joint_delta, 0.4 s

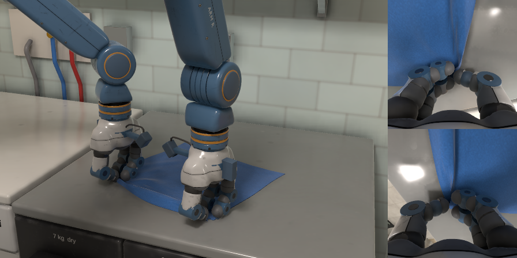R joints 13 48 -20 104 -9 22 2, 425 -355 863, -1 0 -100, 95 -32 -1, 2, tips 0 -16 107, 15 8 110, -15 9 110. L joints -30 81 0 65 -23 48 30, 493 -151 863, -1 0 -100, -95 31 1, 0, tips 0 13 108, 15 -6 110, -15 -7 110. Torso joints 260. Camera -211 -559 1252, 88 32 -35, 34 -94 1

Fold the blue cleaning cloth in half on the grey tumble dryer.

R504509502494501501499498t500507500i500495499m500495499 L502508500491501504498500t500496500i500503499m500503500
